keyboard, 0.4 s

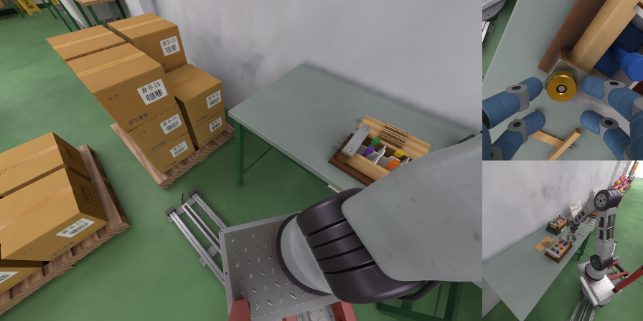R 569 422 158, 12 99 -2, 17 0 99, 35, tips 19 -25 147, 18 26 147, -18 25 147, -18 -25 147. Base. Camera 519, 0 83 56, 100 0 0

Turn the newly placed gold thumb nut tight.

> a3 w12 q42 x1
